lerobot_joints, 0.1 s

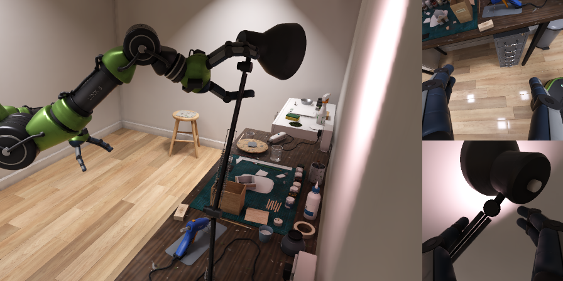R joints 14 41 94 4 -78 20, 829 -427 1460, 91 -41 7, -20 -29 94, 84, tips 0 -51 145, 12 50 147, -12 50 147. L joints 27 8 77 39 -109 -7, 530 278 947, 55 -44 -71, -78 -57 -25, 126, tips 0 75 145, 12 -74 147, -12 -74 147. Torso joints 816. Camera 476 -1020 1601, 38 83 -41, 92 -39 6
{"right_j1.pos": 14.3, "right_j2.pos": 40.8, "right_j3.pos": 93.8, "right_j4.pos": 4.4, "right_j5.pos": -78.0, "right_j6.pos": 20.5, "right_grip.pos": 67, "right_thumb_x.pos": 0.0, "right_thumb_y.pos": -51.1, "right_thumb_z.pos": 144.9, "right_index_x.pos": 11.5, "right_index_y.pos": 50.1, "right_index_z.pos": 146.9, "right_middle_x.pos": -11.5, "right_middle_y.pos": 50.2, "right_middle_z.pos": 146.8, "left_j1.pos": 27.4, "left_j2.pos": 8.0, "left_j3.pos": 76.9, "left_j4.pos": 38.8, "left_j5.pos": -109.4, "left_j6.pos": -7.1, "left_grip.pos": 100, "left_thumb_x.pos": 0.0, "left_thumb_y.pos": 75.2, "left_thumb_z.pos": 145.4, "left_index_x.pos": 11.5, "left_index_y.pos": -74.1, "left_index_z.pos": 146.5, "left_middle_x.pos": -11.5, "left_middle_y.pos": -74.1, "left_middle_z.pos": 146.5, "t1.pos": 815.8}

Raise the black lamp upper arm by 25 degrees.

{"right_j1.pos": 13.3, "right_j2.pos": 42.8, "right_j3.pos": 92.6, "right_j4.pos": 0.4, "right_j5.pos": -82.2, "right_j6.pos": 17.6, "right_grip.pos": 67, "right_thumb_x.pos": 0.0, "right_thumb_y.pos": -51.0, "right_thumb_z.pos": 146.0, "right_index_x.pos": 11.5, "right_index_y.pos": 50.5, "right_index_z.pos": 146.9, "right_middle_x.pos": -11.5, "right_middle_y.pos": 50.8, "right_middle_z.pos": 147.1, "left_j1.pos": 27.4, "left_j2.pos": 8.0, "left_j3.pos": 76.9, "left_j4.pos": 38.8, "left_j5.pos": -109.4, "left_j6.pos": -7.1, "left_grip.pos": 100, "left_thumb_x.pos": 0.0, "left_thumb_y.pos": 75.2, "left_thumb_z.pos": 145.4, "left_index_x.pos": 11.5, "left_index_y.pos": -74.1, "left_index_z.pos": 146.5, "left_middle_x.pos": -11.5, "left_middle_y.pos": -74.1, "left_middle_z.pos": 146.5, "t1.pos": 815.9}
